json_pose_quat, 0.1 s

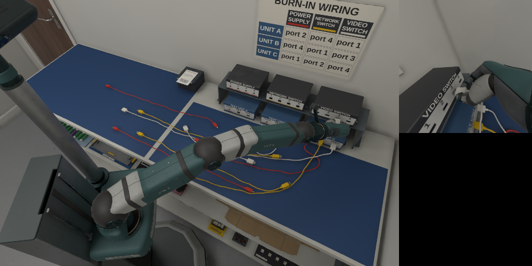R 898 291 1020, 45 73 -52, 85 -53 -1, 7, tips 15 31 124, 16 61 126, 7 46 63. Base. Camera 377 -310 1819, -3 62 -78, 99 -8 -10
{"arm": {"position": [0.898, 0.291, 1.020], "rotation": [0.243, -0.764, -0.419, -0.426], "gripper": 0.007, "thumb": [0.015, 0.031, 0.124], "index": [0.016, 0.061, 0.126], "middle": [0.007, 0.046, 0.063]}, "base": [0.000, 0.000, 0.000]}

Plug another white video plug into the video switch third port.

{"arm": {"position": [0.898, 0.289, 1.020], "rotation": [0.242, -0.764, -0.419, -0.426], "gripper": 0.000, "thumb": [0.019, 0.060, 0.112], "index": [0.021, 0.032, 0.113], "middle": [0.007, 0.045, 0.063]}}
